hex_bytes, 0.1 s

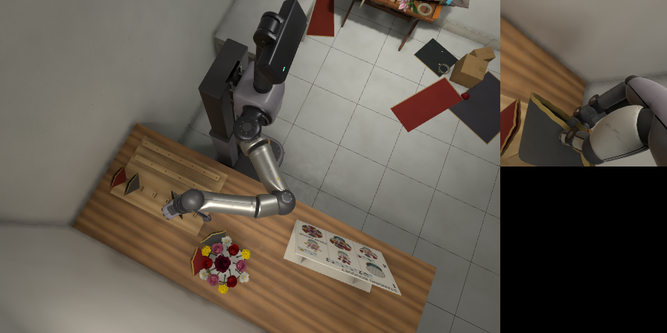R -265 1074 97, -11 95 30, -85 6 -52, 4, tips 15 29 104, 18 46 106, 5 44 105, -10 40 102. Base. Camera 1427, 1 97 23, 100 -1 0

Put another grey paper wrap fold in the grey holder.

8477CE7D78017AF740FFF7F18037F88008008007FE80780D800800800800800800
